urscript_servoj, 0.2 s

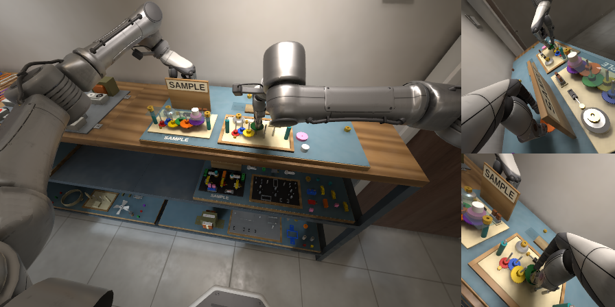R joints 83 41 -72 122 53 -87 88, 604 7 939, 0 0 -100, 99 17 0, 0, tips 17 39 134, 17 62 136, 7 49 68, -11 46 60. L joints 74 50 -48 60 109 -87 -60, 754 285 923, 0 0 -100, -9 100 0, 11, tips 15 -31 134, 17 -71 135, 7 -47 80, -11 -43 71. Torso joints 599. Base. Camera 135 14 1296, 67 11 -74, 16 -99 0
servoj([1.4550, 0.7216, -1.2621, 2.1271, 0.9332, -1.5249, 1.5429]) # right
rq_move(255) # right
set_thumb([0.017, 0.039, 0.134]) # right
set_index([0.017, 0.062, 0.136]) # right
set_middle([0.007, 0.049, 0.068]) # right
set_ring([-0.011, 0.046, 0.060]) # right
servoj([1.2889, 0.8738, -0.8310, 1.0527, 1.9058, -1.5105, -1.0447]) # left
rq_move(228) # left
set_thumb([0.015, -0.031, 0.134]) # left
set_index([0.017, -0.071, 0.135]) # left
set_middle([0.007, -0.047, 0.080]) # left
set_ring([-0.011, -0.043, 0.071]) # left
set_torso([0.599])
set_base([0.000, 0.000, 0.0000])

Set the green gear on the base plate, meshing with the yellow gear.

servoj([1.4283, 0.7141, -1.2804, 2.1258, 0.8953, -1.5152, 1.5486]) # right
set_thumb([0.017, 0.038, 0.134]) # right
set_index([0.017, 0.063, 0.135]) # right
set_middle([0.007, 0.048, 0.068]) # right
servoj([1.2558, 0.8816, -0.8286, 1.0965, 1.9017, -1.4835, -1.0319]) # left
rq_move(236) # left
set_thumb([0.016, -0.035, 0.134]) # left
set_index([0.017, -0.069, 0.135]) # left
set_middle([0.006, -0.047, 0.079]) # left
set_ring([-0.011, -0.043, 0.070]) # left
set_base([0.000, 0.000, -0.0005])
